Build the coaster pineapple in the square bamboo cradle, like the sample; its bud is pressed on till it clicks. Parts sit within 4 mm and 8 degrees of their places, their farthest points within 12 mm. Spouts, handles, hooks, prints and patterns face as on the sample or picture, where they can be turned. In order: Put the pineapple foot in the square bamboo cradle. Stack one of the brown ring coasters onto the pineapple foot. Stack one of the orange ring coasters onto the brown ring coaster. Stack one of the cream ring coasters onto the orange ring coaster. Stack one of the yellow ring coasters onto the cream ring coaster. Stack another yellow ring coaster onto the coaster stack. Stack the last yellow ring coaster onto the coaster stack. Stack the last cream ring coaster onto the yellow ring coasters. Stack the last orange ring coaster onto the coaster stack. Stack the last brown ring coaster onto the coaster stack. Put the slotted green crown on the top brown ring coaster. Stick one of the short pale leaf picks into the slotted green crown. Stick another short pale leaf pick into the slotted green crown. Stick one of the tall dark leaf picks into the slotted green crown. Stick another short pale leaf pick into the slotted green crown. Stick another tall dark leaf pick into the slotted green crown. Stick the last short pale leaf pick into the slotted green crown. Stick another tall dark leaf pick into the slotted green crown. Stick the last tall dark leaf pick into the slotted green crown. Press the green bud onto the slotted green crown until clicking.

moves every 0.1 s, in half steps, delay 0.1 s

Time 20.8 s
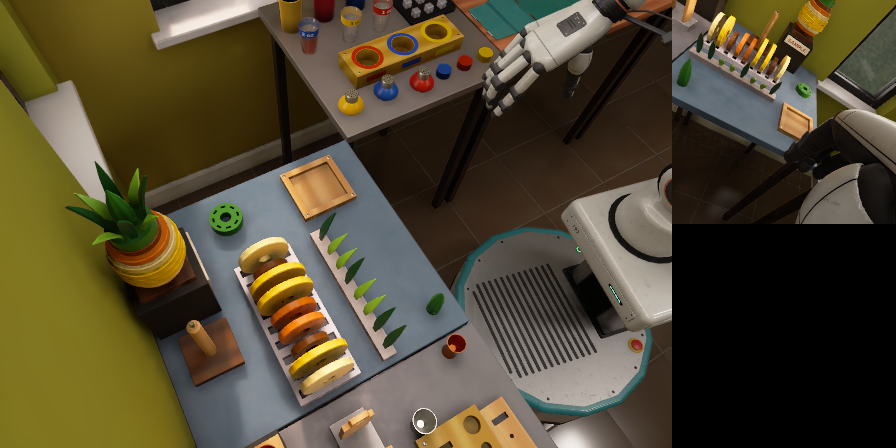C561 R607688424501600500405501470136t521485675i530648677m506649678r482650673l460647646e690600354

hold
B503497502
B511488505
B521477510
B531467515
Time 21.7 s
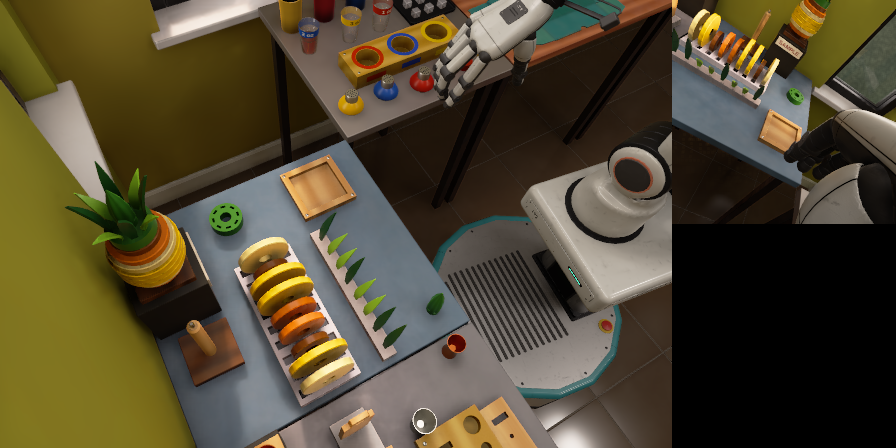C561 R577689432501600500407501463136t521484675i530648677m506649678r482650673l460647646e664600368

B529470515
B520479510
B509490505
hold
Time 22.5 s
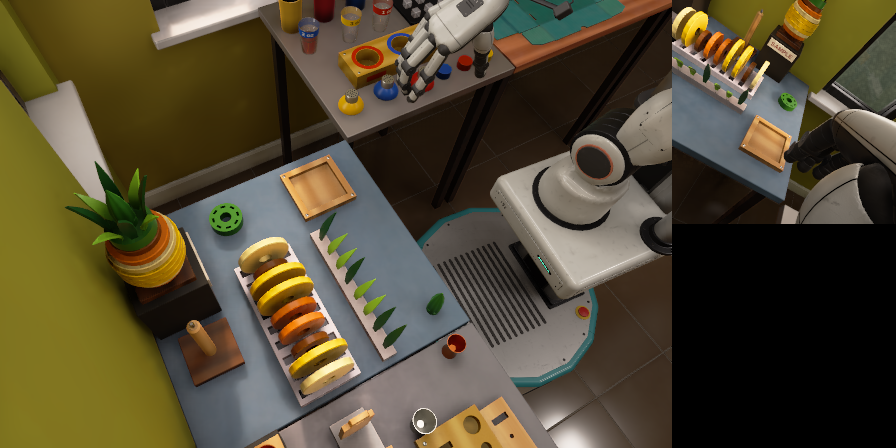C561 R564688435501600500408501460136t521484675i530648677m506649678r482650673l460647646e653600374

Ri499500500m500495500
Ri496500500m500466495r500478502l501493503
Ri494500500m501428470r500439488l503462509
Ri493500499m502430444r503414448l509420487
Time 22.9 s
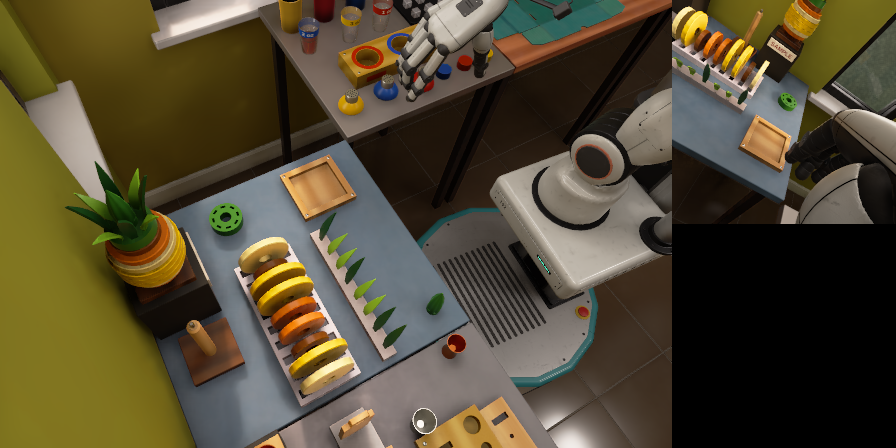C561 R564689435501600500408501460129t521485675i527648677m506622675r482633674l461640649e653600374

Rm503459442r503438427l509420448
Rm502486467l505457436
Rm501496489r501498479
Rm500498492r501500496l500504487
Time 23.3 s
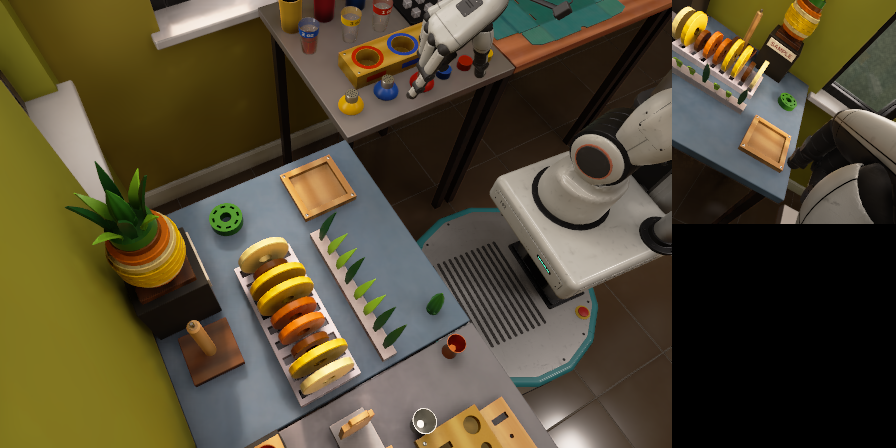C561 R564688435501600500408501460098t521484675i521643678m509563612r485556601l469553594e653600374

Rt500501500i499500500r501501494l501502494
R493500493t500507501i500494500r500501494
R482502484t500512501i500490500
R464504465t500515501i501489500
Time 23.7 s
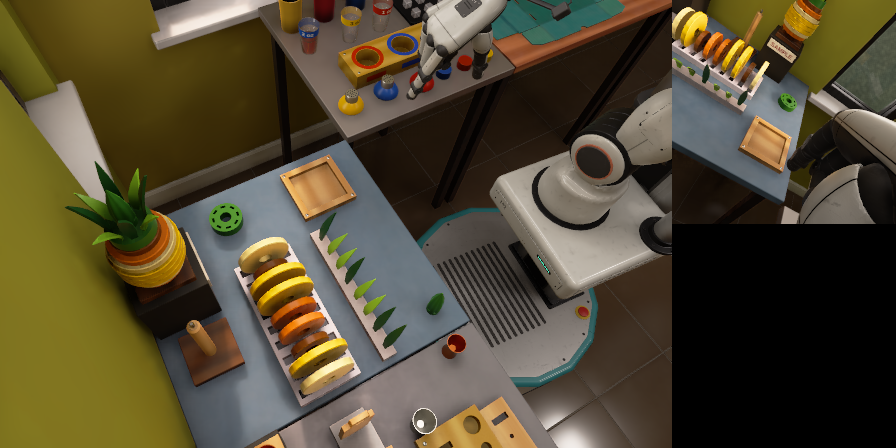C561 R563689434501600500408501460089t522489676i521638679m508562605r486557594l470556585e654600374

R447506445t500513500i500489499
R434506429t500512500i500489500
R431504423502498502500t500512500i500488500
R432502419503498504500t500512500i500487500
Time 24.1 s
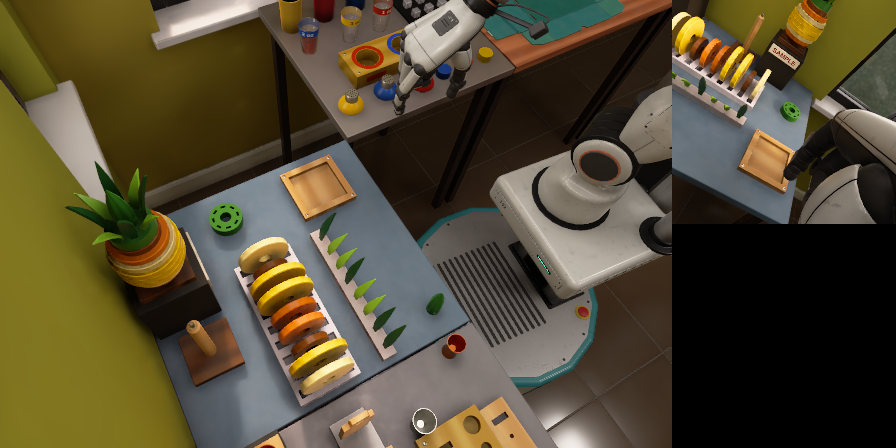C561 R549690420502600501409503459061t522509677i521621678m508562605r486557594l470556585e657600380

R432502417t500511500i500488500
R436500415501500506500t500510500i500488500
R438498415501498506500t500510500i500488500
R438498413503498506500t500510500i500489500
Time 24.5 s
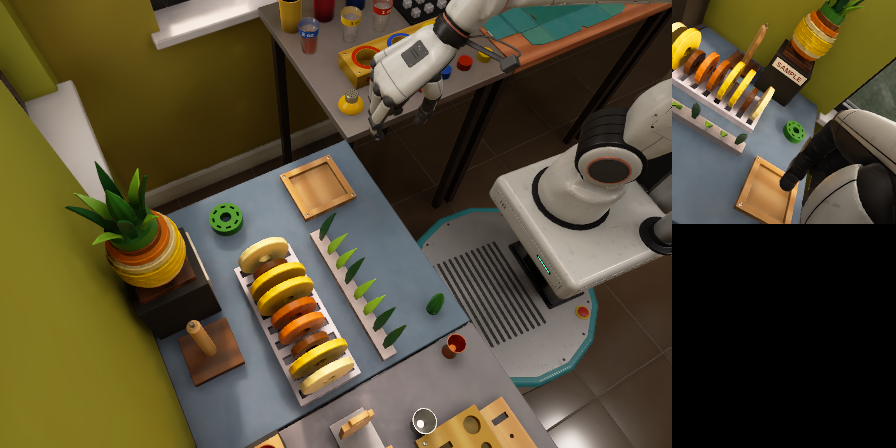C561 R537691404501600504409503459041t522521677i522606678m508562605r486557594l470556585e658599385

R439498411503498506500t500510500i500495500
R441496412501498506500t500505500i500499500
R441496410501498506500t500505499i500491498m500500499r500500499l500500499
R441498412503498506500t499500500i500499500m500500501r500501500l500499500
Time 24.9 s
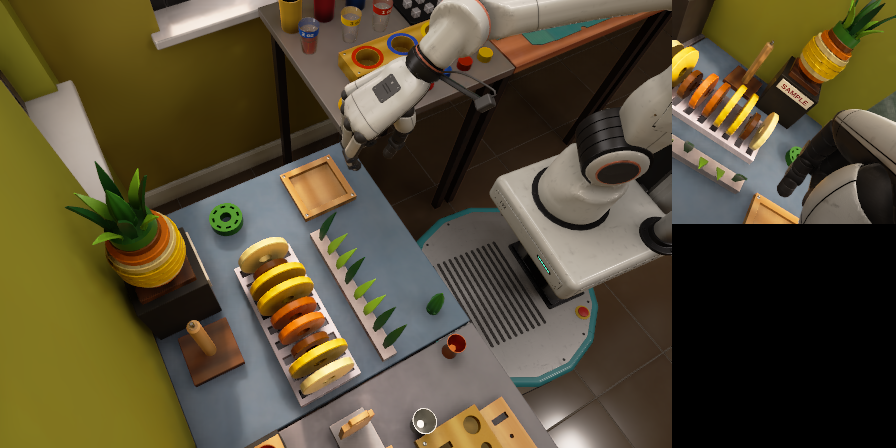C561 R523690386499600508410503457028t522532677i522600678m509562605r486557594l470556585e651598392

R439498410503498506500t499500500m500500501r500501500
R441496410501498506500t501512498i501491498m500500498r500500498l500500498
R441496410501496506500t500501500i499500500m500501500r500499500l501500500
R442496414503496506500t500502500i499498500m500500501
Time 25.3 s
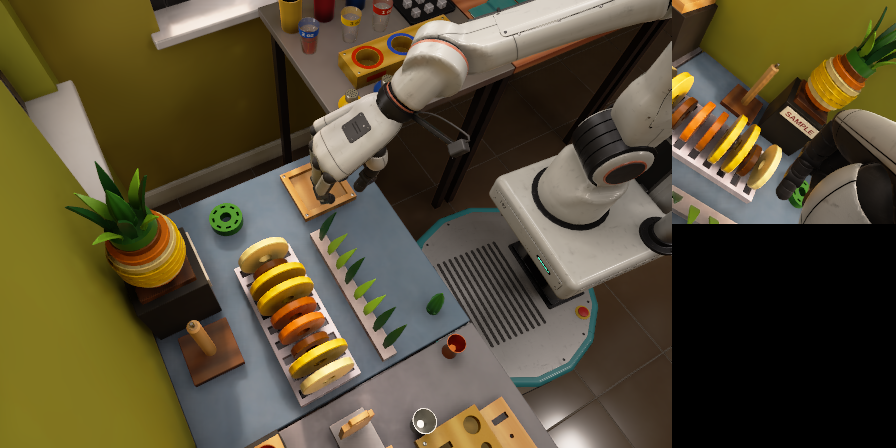C561 R508690364497599511410502456017t522539675i522593677m509562604r486557593l470555584e636597393

R443496412t500497501i499505501r500500501l500500501
R441496410501498504500m500500501
R441498412503498504500
R442498414503498506500
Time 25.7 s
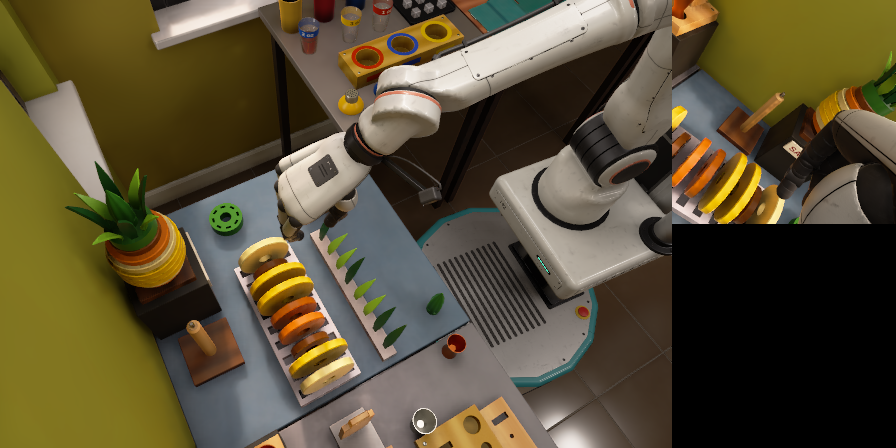C561 R497690348495599514411502454022t522536676i522597678m509562605r486557594l470555585e624598389

R442496414503498506500
R442496414501498504500
R441498412501496504500
R438498417503496506500
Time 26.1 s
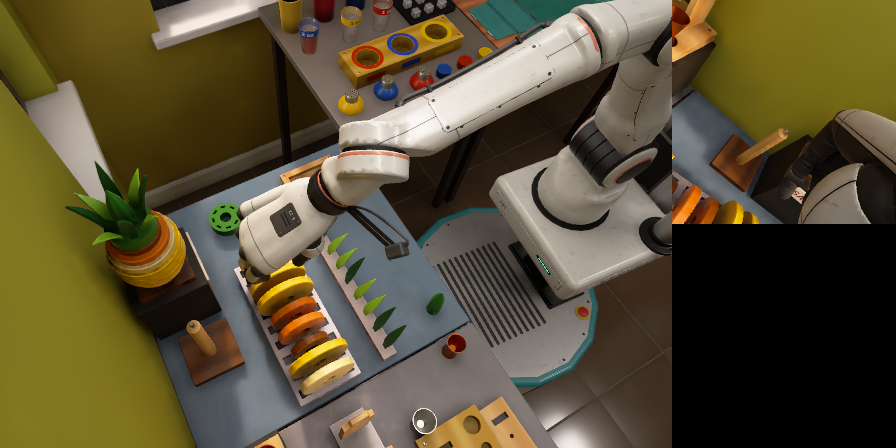C561 R482689327493598518412502453022t522536676i522597678m509562606r486557594l469555585e605604378

R436498421503498506500
R429502426503498506500
R422506432
R419510453501498504500
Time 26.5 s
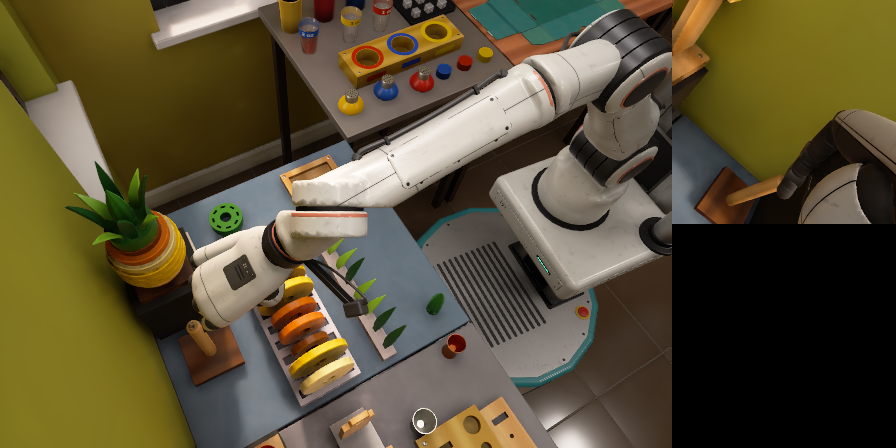C561 R468690312490597521412502452022t522536676i522597678m509562606r486557594l469555585e594612369

R417512473
R434512494499498504500
R459508507
R480502512
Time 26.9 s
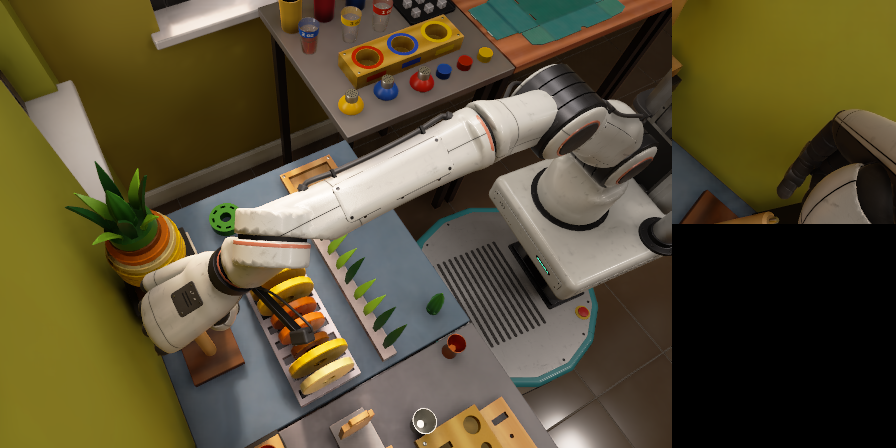C561 R453693307489597522413502451022t522536676i522597678m509562606r486557594l469555585e579627362

hold
R499498504
hold
hold
hold
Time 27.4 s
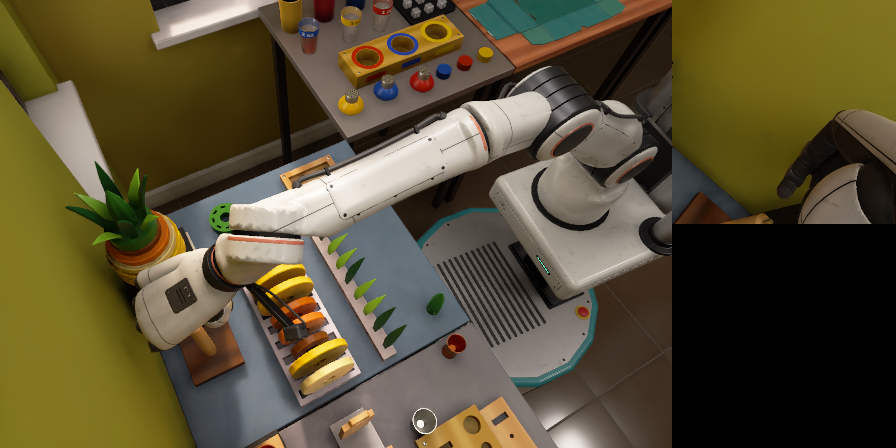C561 R451693308488597522413500451022t522536676i522597678m509562606r486557594l469555585e577629362

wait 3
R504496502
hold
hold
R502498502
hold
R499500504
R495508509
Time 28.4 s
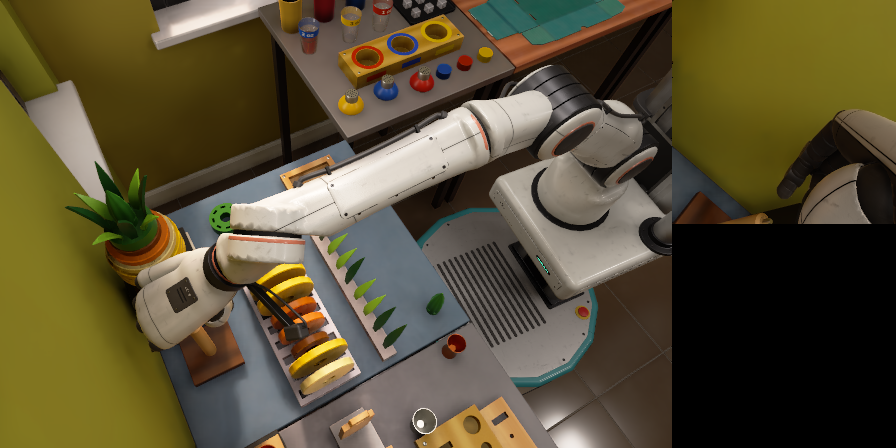C561 R451693308488597522413500451022t522536676i522597678m509562606r486557594l469555585e578628362

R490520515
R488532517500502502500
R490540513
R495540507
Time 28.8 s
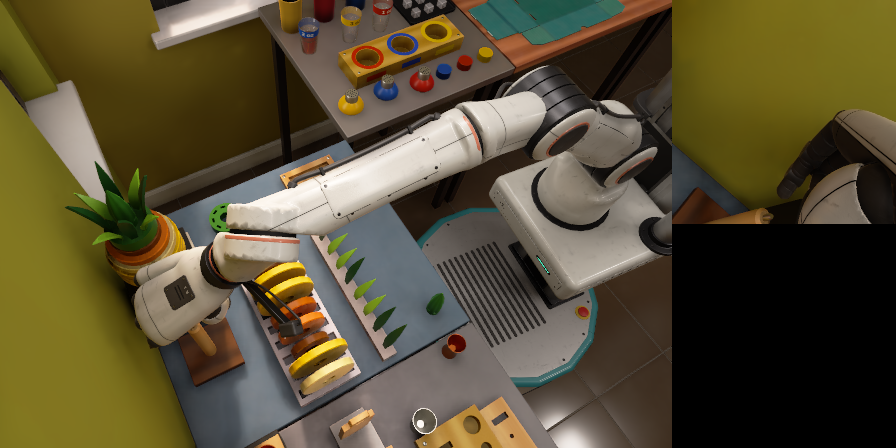C561 R449697310488597522413500451022t522536676i522597678m509562606r486557594l469555585e576629362

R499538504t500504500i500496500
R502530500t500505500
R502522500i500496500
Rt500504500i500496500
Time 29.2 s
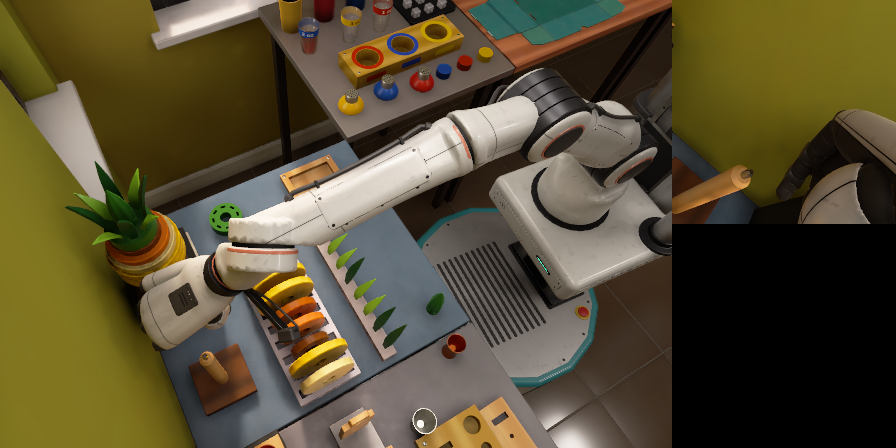C561 R448706311488597522413500451018t522539676i522595678m509562606r486557594l469555585e576630362

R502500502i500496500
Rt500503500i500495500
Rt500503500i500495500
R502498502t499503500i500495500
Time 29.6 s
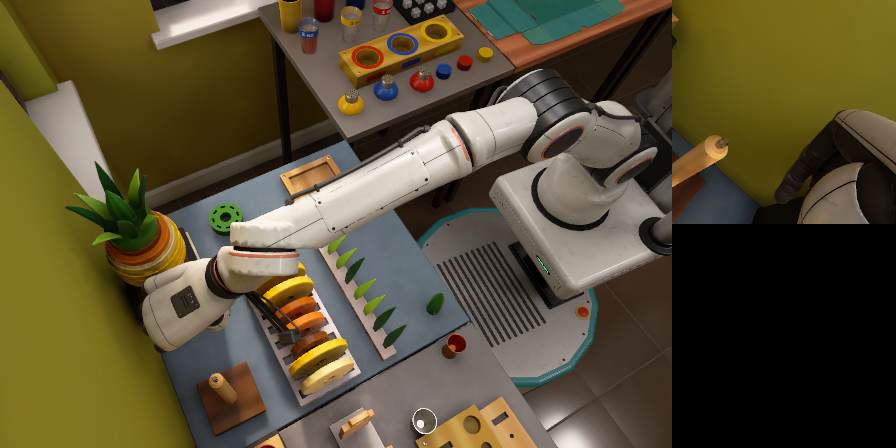C561 R448707311487597522413499451011t522543676i522590678m509562606r486557594l469555585e575630362

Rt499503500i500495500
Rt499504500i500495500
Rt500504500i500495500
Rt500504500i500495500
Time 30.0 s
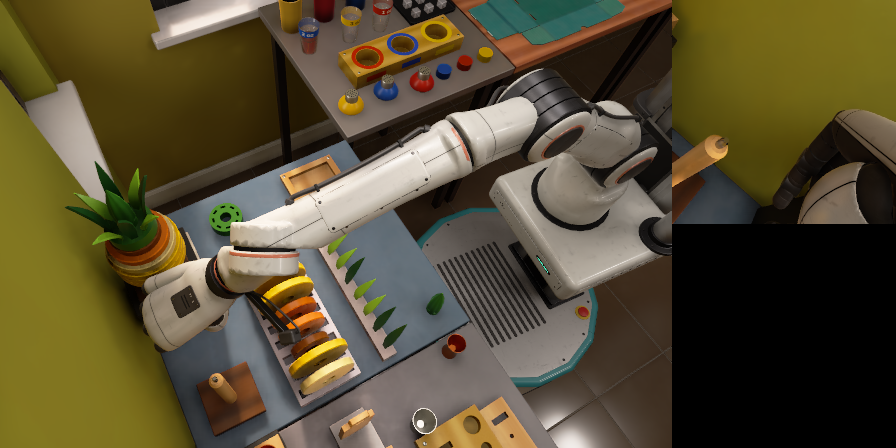C561 R449708311487597522413499451004t521547676i522584678m509562606r486557594l469555585e576630362

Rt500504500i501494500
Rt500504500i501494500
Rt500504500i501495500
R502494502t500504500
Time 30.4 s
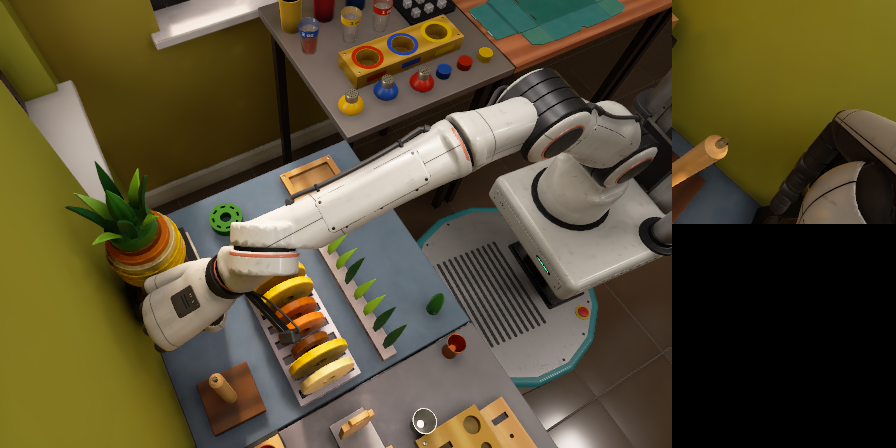C561 R449707311487597522413499451000t521553676i523577679m509562606r486557594l469555585e576630362

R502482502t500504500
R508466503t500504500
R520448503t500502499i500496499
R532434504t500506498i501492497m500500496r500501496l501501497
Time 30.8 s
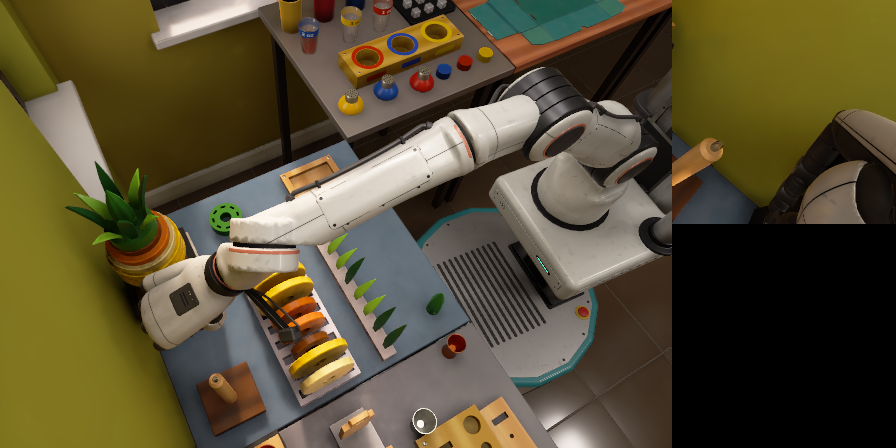C561 R449704311487597522413499451000t521556677i524575679m509562606r486557594l469555585e576629363

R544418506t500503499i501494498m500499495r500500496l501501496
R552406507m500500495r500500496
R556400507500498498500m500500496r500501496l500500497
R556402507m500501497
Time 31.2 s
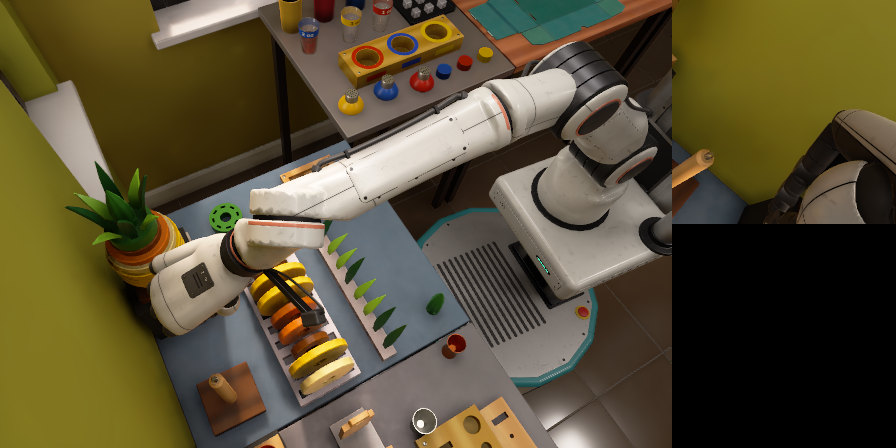C561 R457687312487597521413499451000t521556677i524574678m509561601r486557590l470556581e585620366

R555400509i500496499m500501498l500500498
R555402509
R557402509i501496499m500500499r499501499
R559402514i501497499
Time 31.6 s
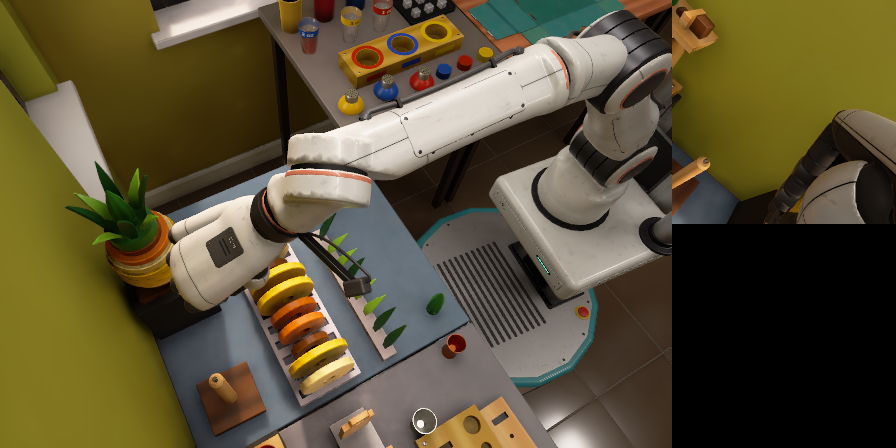C561 R469666313486597521413498451000t521556677i523574679m509563597r486558587l470557578e595612370

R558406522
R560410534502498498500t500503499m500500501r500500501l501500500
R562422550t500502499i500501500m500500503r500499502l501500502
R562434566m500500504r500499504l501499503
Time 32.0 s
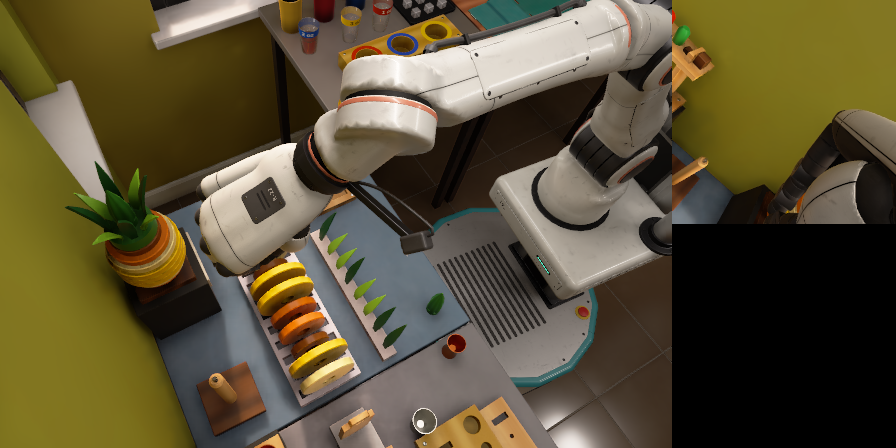C561 R481646317486597521413499450000t521555677i524572678m509562597r486559586l469557578e605605374

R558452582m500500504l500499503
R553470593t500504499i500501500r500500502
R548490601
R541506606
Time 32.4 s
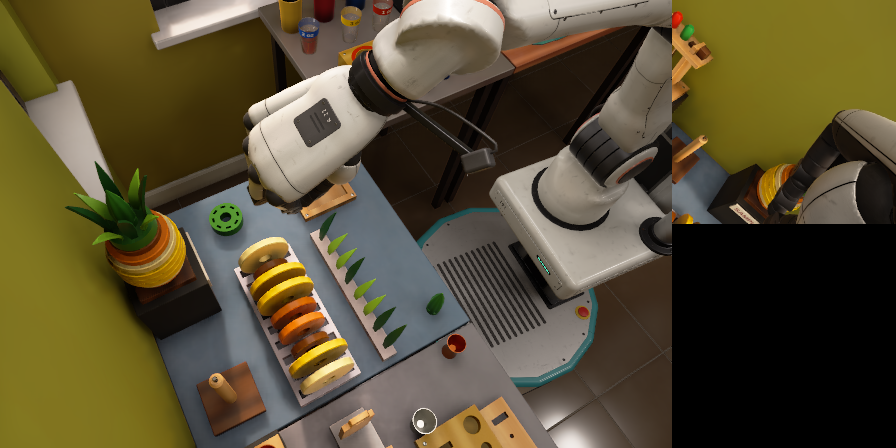C561 R494636333486597521413498450000t521554677i524571678m509562602r486558590l469555582e619599384

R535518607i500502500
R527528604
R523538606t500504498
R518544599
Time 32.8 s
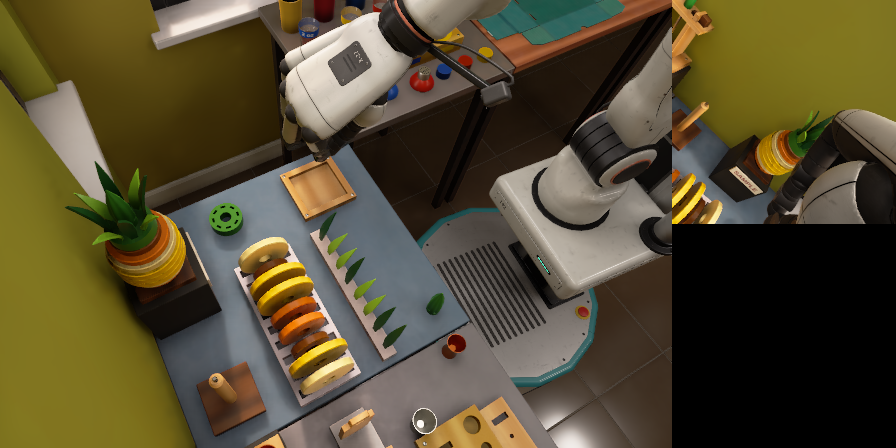C561 R502640358487597521414499450000t521554677i525571678m509562602r486558590l469555582e636597393

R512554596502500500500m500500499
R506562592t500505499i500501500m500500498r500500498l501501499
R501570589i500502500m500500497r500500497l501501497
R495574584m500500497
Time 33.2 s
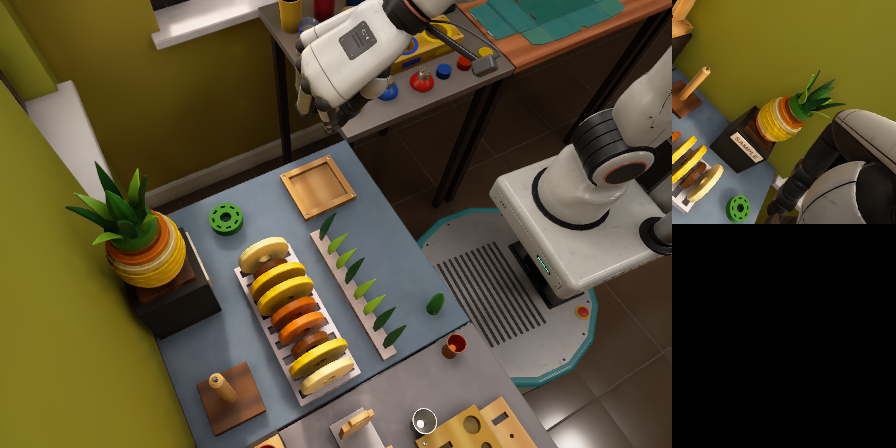C561 R505651376486597521414499449000t521553676i525570678m509562601r486558590l469556582e642597394

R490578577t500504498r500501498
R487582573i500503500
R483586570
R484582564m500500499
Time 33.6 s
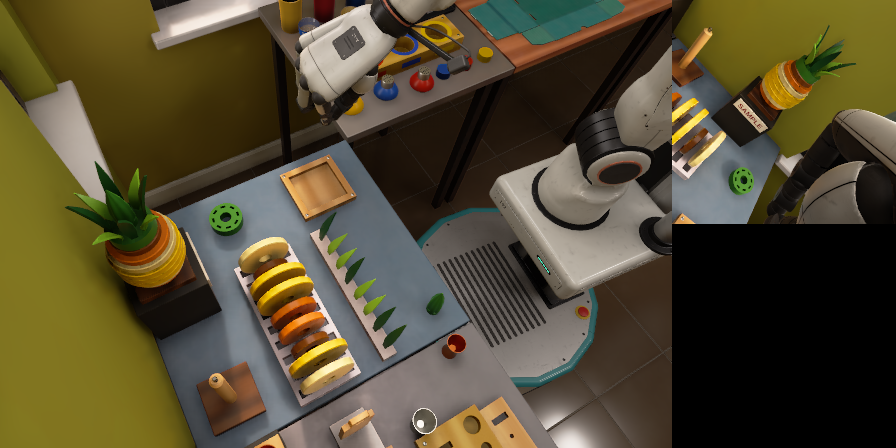C561 R503668393487597521414499449000t521553676i525570678m509562598r486559587l470556579e640597393

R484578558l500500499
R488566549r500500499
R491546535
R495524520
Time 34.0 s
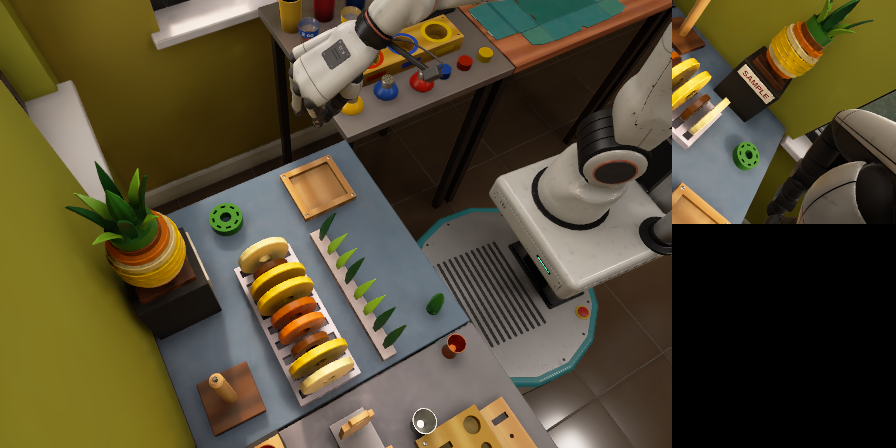C561 R499685406487597521414500449000t521553676i525570678m509562597r486559586l469557578e632597394

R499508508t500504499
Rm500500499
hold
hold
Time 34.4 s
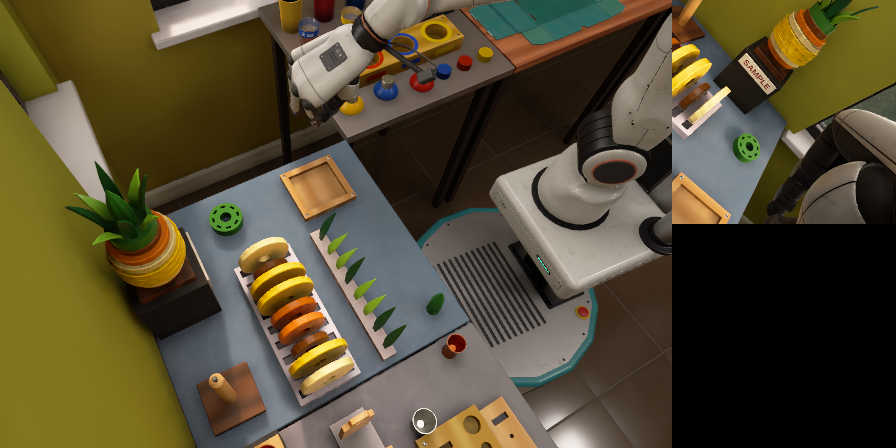C561 R499689409487597521414500449000t521553676i525570678m509562597r486558586l469556578e630597395

Ri500504500
Ri500504500
Ri500504500
Rt500503498
hold
Rt500503499
R500500498
hold
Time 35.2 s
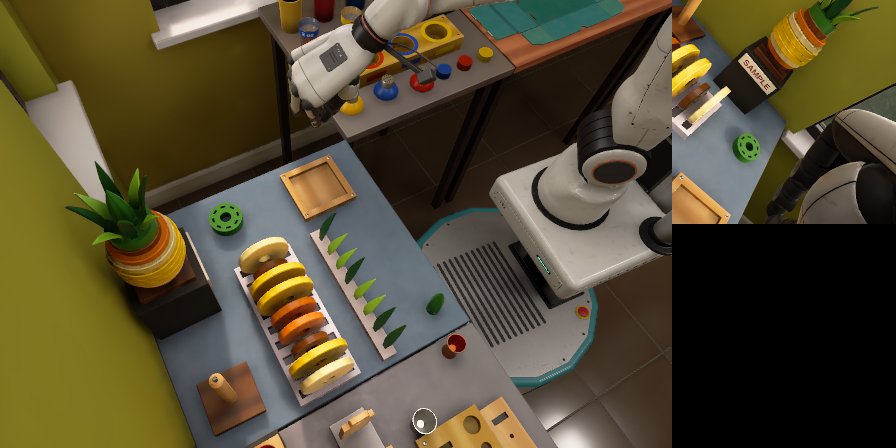C561 R499689409487597522414500449000t521552675i525570678m509562596r486558586l469556578e630597395

hold
R502498500
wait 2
R499500490t499499500i499510502m500500502r500500501l501500501
R495498477t499489500i498522503m500500505r500500503l501500502
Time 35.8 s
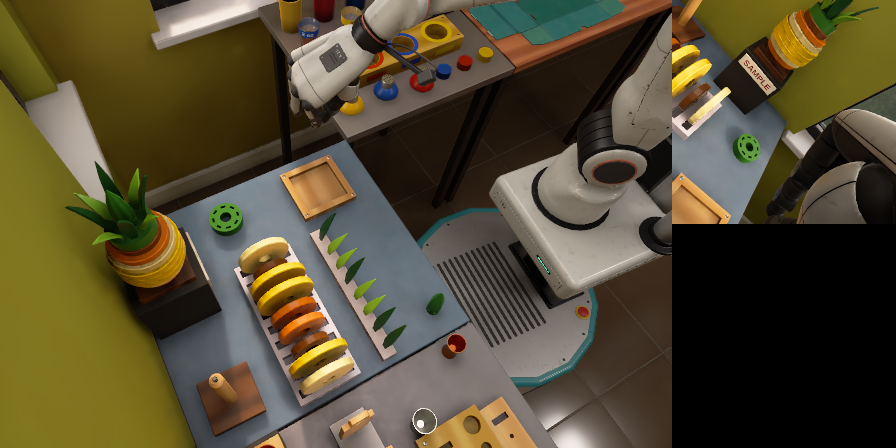C561 R499689408487597522414500449000t521552676i525570678m509562597r486558586l469556578e630597395

R487498456498500500500t499480500i497529503m500500508r500497505l501499506
R480498433t500482500i497520499r500498505
R474500416498500498500t500491500i498511498r500500503l500500503
R470498403496500498500t501498500m500500501r500501502l500500501
